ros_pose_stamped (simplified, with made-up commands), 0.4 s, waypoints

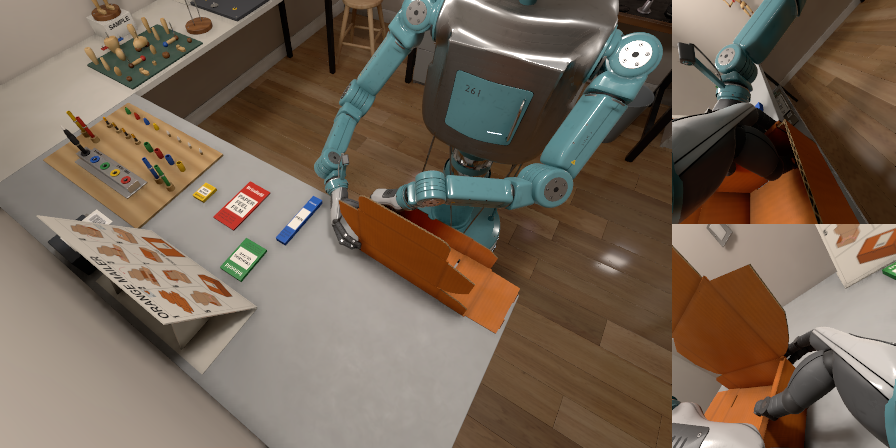R 580 -117 70, 2 98 -22, 98 -7 -19, 75, tips 20 1 124, 21 91 126, 4 91 126. L 490 -117 19, 9 -3 -100, -2 100 -3, 4, tips 16 -32 124, 24 -49 124, 3 -52 125. Base. Camera 1017 117 853, -44 -33 -83, -54 84 -5
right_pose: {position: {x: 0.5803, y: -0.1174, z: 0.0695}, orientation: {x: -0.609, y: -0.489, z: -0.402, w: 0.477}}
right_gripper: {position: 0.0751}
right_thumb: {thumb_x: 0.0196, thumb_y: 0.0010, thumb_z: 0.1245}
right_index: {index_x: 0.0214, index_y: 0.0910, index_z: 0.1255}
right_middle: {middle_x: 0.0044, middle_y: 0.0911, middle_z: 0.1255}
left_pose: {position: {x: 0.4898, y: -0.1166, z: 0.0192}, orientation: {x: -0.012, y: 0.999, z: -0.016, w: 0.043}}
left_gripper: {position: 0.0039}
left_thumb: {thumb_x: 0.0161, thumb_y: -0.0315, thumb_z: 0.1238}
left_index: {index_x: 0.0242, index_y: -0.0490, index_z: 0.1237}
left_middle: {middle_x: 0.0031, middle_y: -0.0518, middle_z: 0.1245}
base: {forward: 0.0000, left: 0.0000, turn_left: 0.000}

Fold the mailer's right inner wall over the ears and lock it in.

right_pose: {position: {x: 0.5801, y: -0.1168, z: 0.0703}, orientation: {x: -0.638, y: -0.449, z: -0.368, w: 0.506}}
right_gripper: {position: 0.0586}
right_thumb: {thumb_x: -0.0087, thumb_y: 0.0092, thumb_z: 0.1205}
right_index: {index_x: 0.0214, index_y: 0.0912, index_z: 0.1255}
right_middle: {middle_x: 0.0045, middle_y: 0.0909, middle_z: 0.1256}
left_pose: {position: {x: 0.4906, y: -0.1170, z: 0.0211}, orientation: {x: -0.012, y: 0.999, z: -0.016, w: 0.043}}
left_gripper: {position: 0.0000}
left_thumb: {thumb_x: 0.0182, thumb_y: -0.0598, thumb_z: 0.1117}
left_index: {index_x: 0.0193, index_y: -0.0357, index_z: 0.1169}
left_middle: {middle_x: 0.0051, middle_y: -0.0418, middle_z: 0.1185}
base: {forward: 0.0001, left: 0.0000, turn_left: 0.000}
